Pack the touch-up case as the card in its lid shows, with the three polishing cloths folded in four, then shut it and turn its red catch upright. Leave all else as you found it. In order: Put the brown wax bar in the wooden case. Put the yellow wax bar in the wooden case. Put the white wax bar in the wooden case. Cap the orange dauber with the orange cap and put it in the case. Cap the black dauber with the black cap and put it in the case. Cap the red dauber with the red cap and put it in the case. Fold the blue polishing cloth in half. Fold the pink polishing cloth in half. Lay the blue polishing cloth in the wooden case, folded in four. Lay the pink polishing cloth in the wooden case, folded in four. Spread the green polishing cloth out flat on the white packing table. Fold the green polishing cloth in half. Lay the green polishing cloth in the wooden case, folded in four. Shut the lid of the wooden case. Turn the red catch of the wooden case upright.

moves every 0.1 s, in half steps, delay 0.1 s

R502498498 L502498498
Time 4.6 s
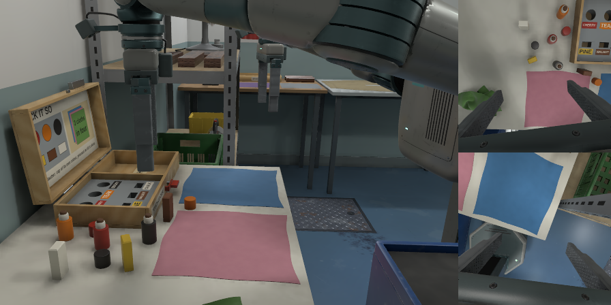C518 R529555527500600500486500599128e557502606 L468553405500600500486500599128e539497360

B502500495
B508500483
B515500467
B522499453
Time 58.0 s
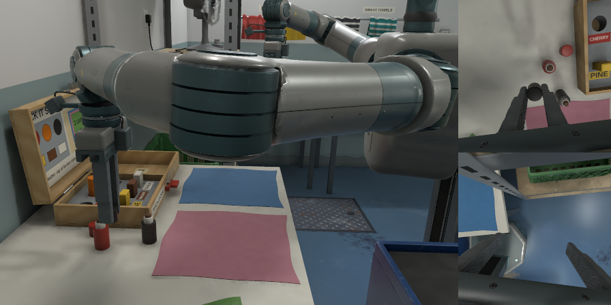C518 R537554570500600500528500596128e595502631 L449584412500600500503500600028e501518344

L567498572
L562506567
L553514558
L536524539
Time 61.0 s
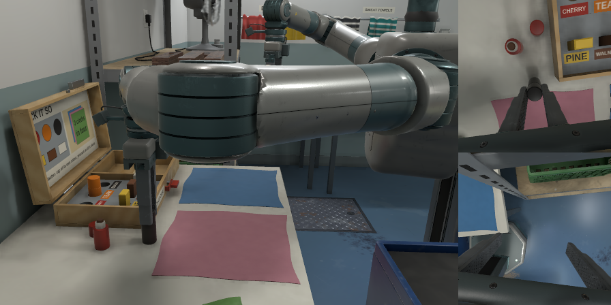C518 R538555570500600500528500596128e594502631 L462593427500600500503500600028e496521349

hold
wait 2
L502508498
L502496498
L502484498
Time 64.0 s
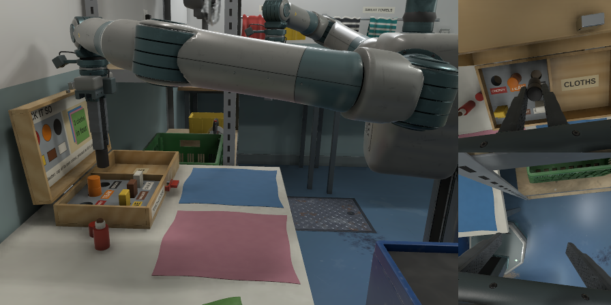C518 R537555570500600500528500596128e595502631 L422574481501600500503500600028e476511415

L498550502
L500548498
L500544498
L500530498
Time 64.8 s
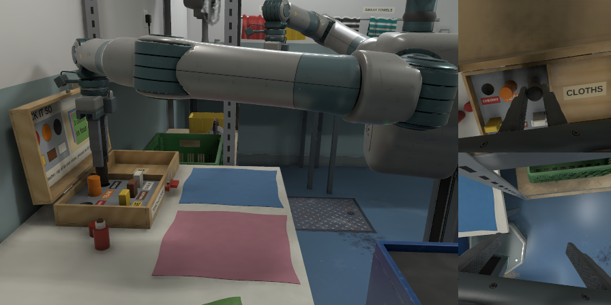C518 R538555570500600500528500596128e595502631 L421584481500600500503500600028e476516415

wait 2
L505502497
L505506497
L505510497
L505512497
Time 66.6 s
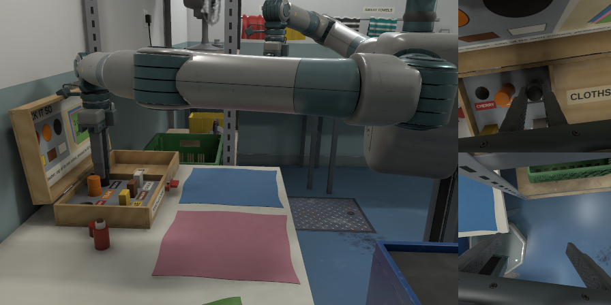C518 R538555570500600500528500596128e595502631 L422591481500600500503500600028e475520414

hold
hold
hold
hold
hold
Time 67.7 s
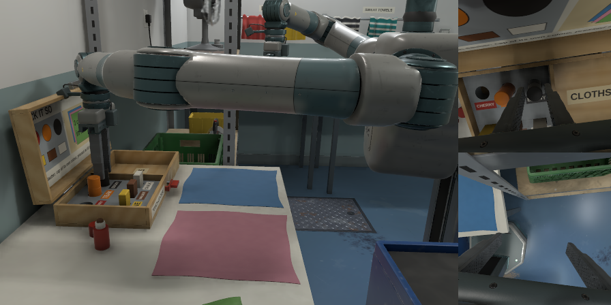C518 R538555570500600500528500596128e595502631 L422591481500600500503500600039e475520414

hold
hold
L501498496
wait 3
L502480498
L500462498
L501440496502502500500
L504430490502504500500
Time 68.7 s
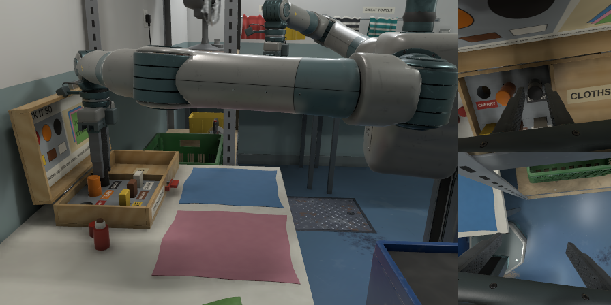C518 R537555570500600500528500596128e595502631 L422590481500600500503500600039e475519414

L516438466500516500500
L526452442500528500503
L536472417500538500500e505484410
L540486405500544498503
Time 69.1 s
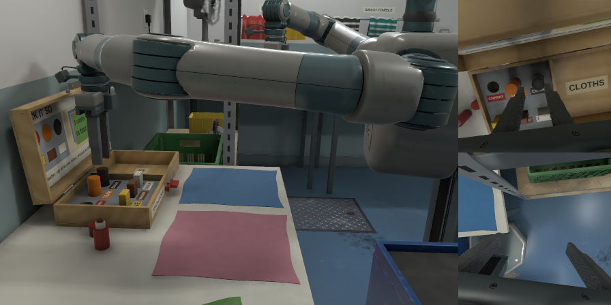C518 R538555570500600500528500596128e595502631 L423580477500600500510500600040e476515409

L538494407500546498500
L533498414500546498500
L527502425500546498500
L519504432500546498500
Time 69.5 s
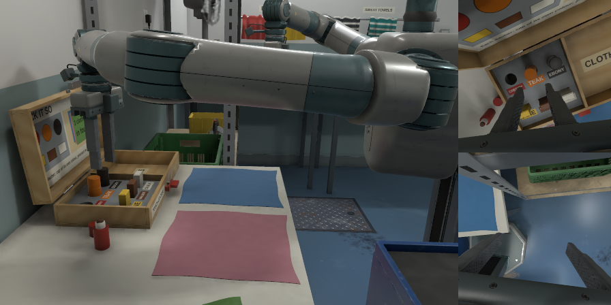C518 R538555570500600500528500596128e595502631 L429579464500600500533500594043e478514393

L516504440500548498500
L511504445500548500500
L509506449500548500500
L506506452500546500500e510506465
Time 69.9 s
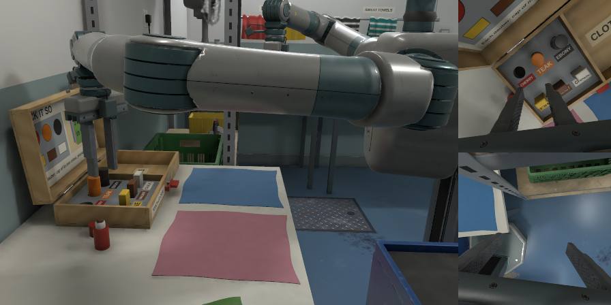C518 R537555570500600500528500596128e595502631 L431579454500600501556499583043e480515383

L504508454500546500500e509502469
L503508456500546500500
L501506456500548500500
L501506458500548500500
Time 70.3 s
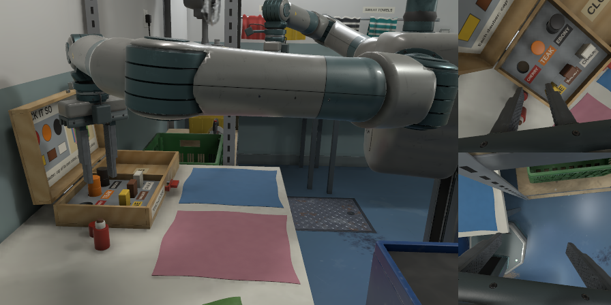C518 R537555570500600500528500596128e595502631 L432581446500600501577499564043e482516376

L501506458500548500500
L501508458500546500500
L503510458500546500500
L503516458500546500500
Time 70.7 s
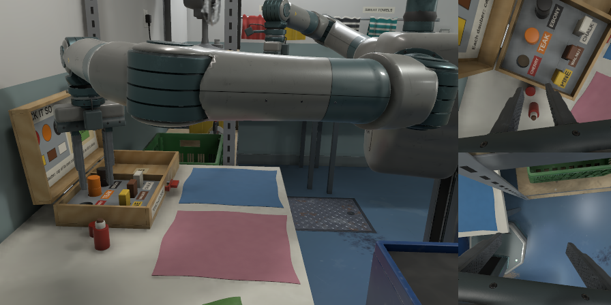C518 R537555570500600500528500596128e595502631 L432582441500600501589499545043e483517372

L503528460500544500500
L502540466500538500500
L500550474498526500500
L500554486e503522494
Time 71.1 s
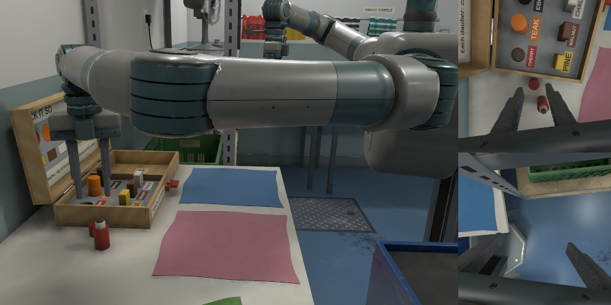C518 R538555570500600500528500596128e595502631 L432587434501600500598499521043e486521367

L501554494
L502554498
L502554498
L502554498
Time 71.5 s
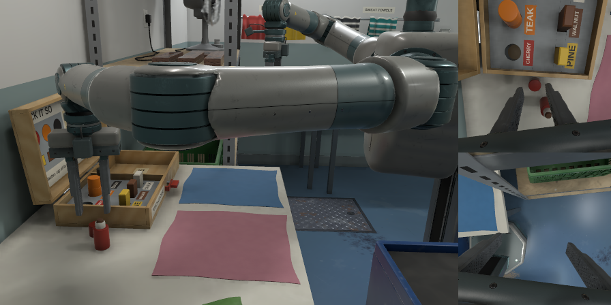C518 R537555570500600500528500596128e595502631 L432596433501600499599499517043e485524367

L502550498
L502546498
L502532500
hold
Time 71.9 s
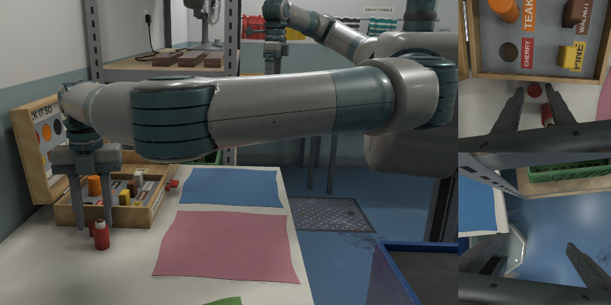C518 R537555570500600500528500596128e595502631 L432603433501600499598499517043e485527367

hold
hold
hold
hold
hold
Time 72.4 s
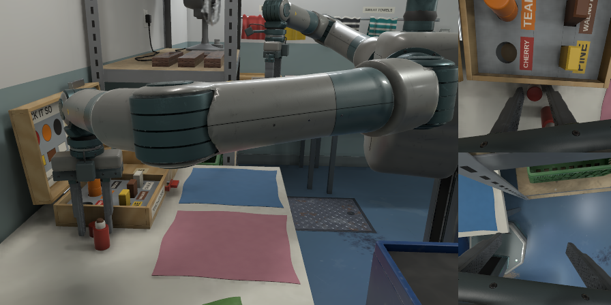C518 R537555570500600500528500596128e595502631 L432605433501600499598499517043e485529368

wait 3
L500498502502500502492
L500496502
L500496502502502502492
hold
L502498500502500500492
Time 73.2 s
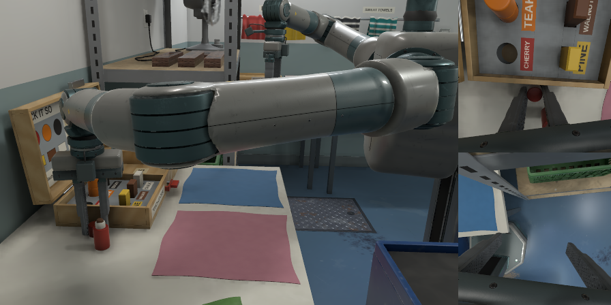C518 R537555570500600500528500596128e595502631 L432605433500600500599500517028e485529367

hold
L502498498500500500492
L502498498
hold
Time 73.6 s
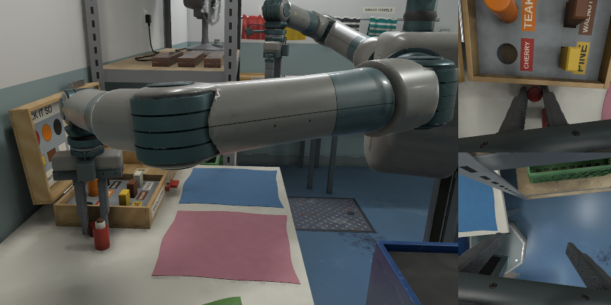C518 R537555570500600500528500596128e595502631 L432605433500600501599500517028e486529367

hold
L502482498500496500500
L502466498500492500500
L502446498500488500500e498472502
L502434500500488500500e500466502
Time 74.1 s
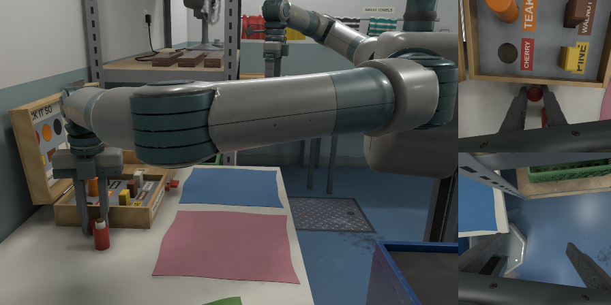C518 R537555570500600500528500596128e595502631 L432602433500600500598500519027e486527367

L502426498500486500500
L502424498500484500500
L505430493498480500500
L508438487498474500500
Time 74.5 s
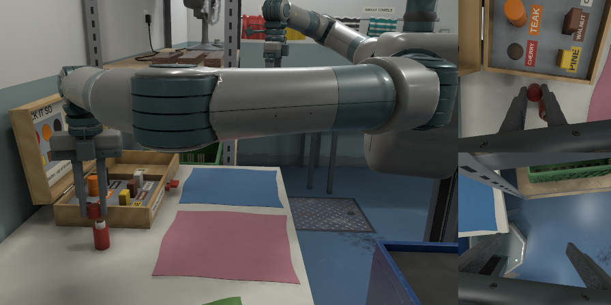C518 R537555570500600500528500596128e595502631 L432593433500600500597500525027e486522366

L514456478500466500500
L517472470500462500500
L520486465500458500500
L522492463500458498500
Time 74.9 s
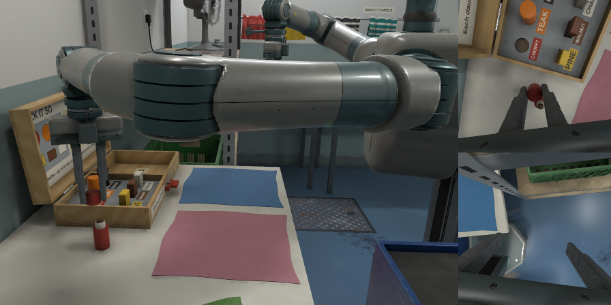C518 R537555570500600500528500596128e595502631 L433585431499600500591501541027e487519364

L523496461500456498500e517496468
L523498461500456498500
L520502463500456500500
L520508465500460500500
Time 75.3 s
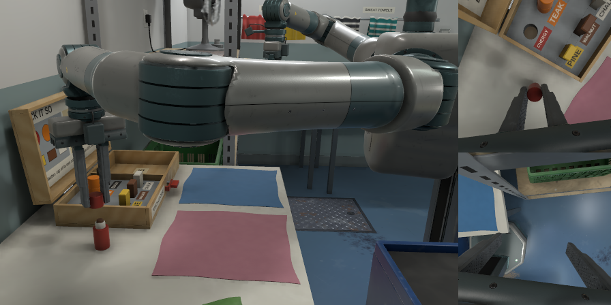C518 R537555570500600500528500596128e595502631 L437585424500600500578500563027e491519357

L515518474500472500500
L511524486500484500500
L505520493
hold
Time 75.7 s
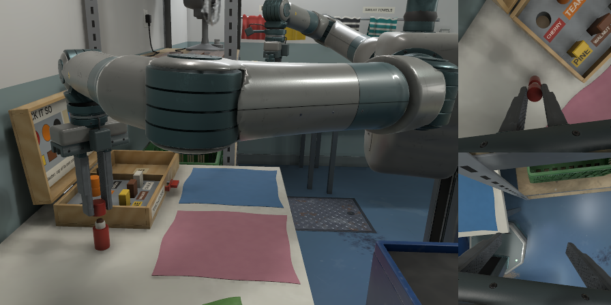C518 R538555570500600500528500596128e595502631 L439587421500600500568500573027e493520355

hold
hold
hold
L502500500
L502502500
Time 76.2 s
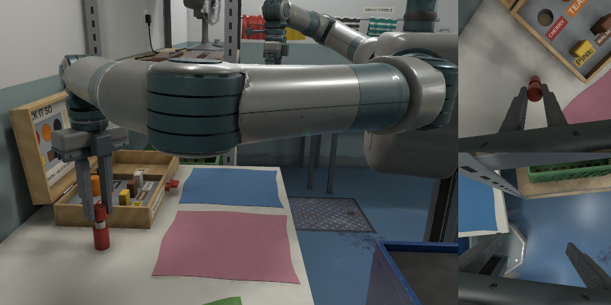C518 R537555570500600500528500596128e595502631 L439588420500600500567500574027e493521354

L504506501
L504508501
L502510500
L502510500
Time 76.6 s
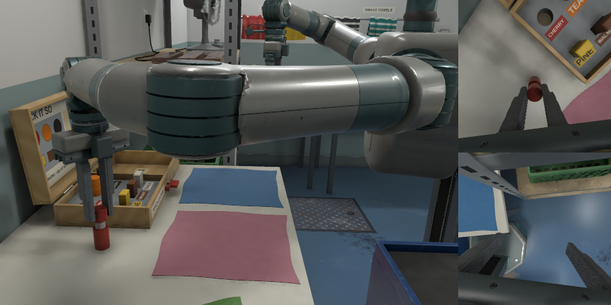C518 R537555570500600500528500596128e595502631 L439590420500600500567500574027e493521354

L502510500
L502510500
L502510500
L502510498
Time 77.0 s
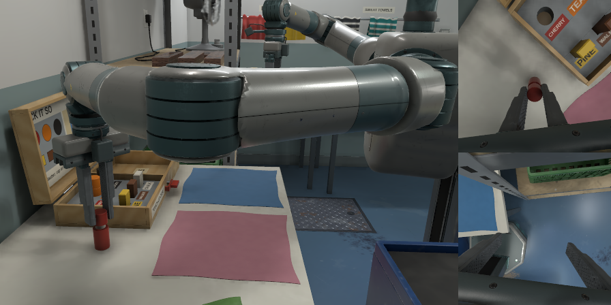C518 R537555570500600500528500596128e595502631 L439592421500600500567500574027e493522354

L502510498
L502510498
L502510500
L500512500
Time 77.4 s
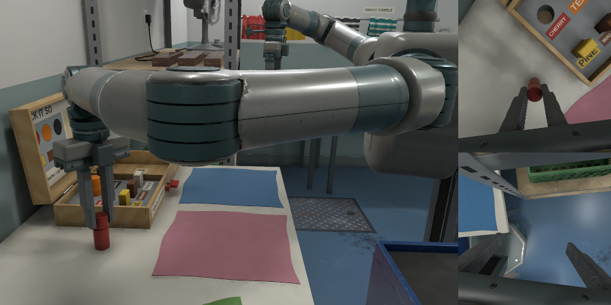C518 R537555570500600500528500596128e595502631 L439593420500600500567500574027e493523354

L500514500
L500516498
L502518498
L502518498
hold
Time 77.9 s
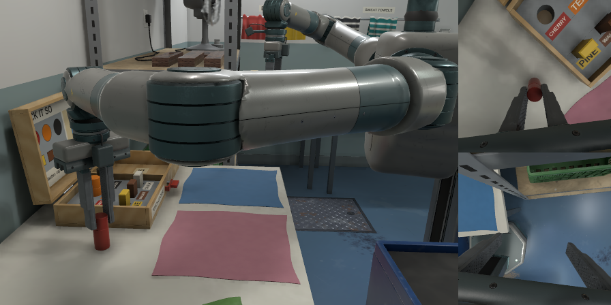C518 R538555570500600500528500596128e595502631 L439594421500600500567500574027e493523354

hold
L500508498
L500496498
L501484496
L501470496500496500500e500480502
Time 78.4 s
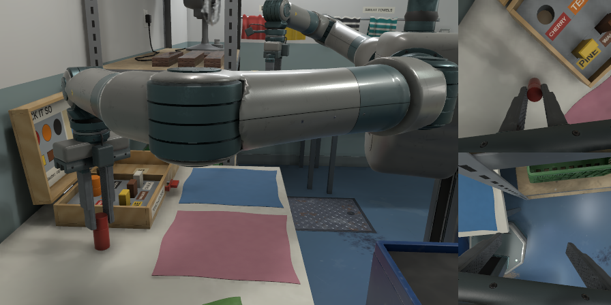C518 R537555570500600500528500596128e595502631 L439594421500600500567500574027e493523354

L502448498500486502500
L502430498500476500500
L502420500500466500500
L497420504500458500500
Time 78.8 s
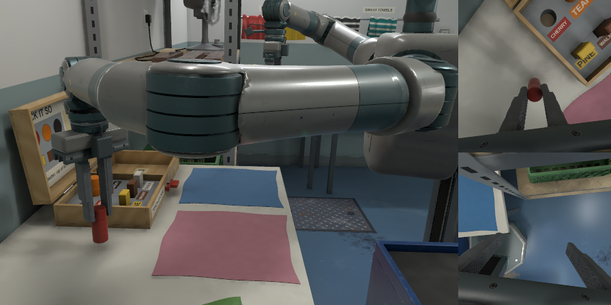C518 R537554570500600500528500596128e595503631 L439588420500600500563500578027e493520354

L489434518500454500500
L478450535500452500500
L465470551500452500500
L457484564500452500500
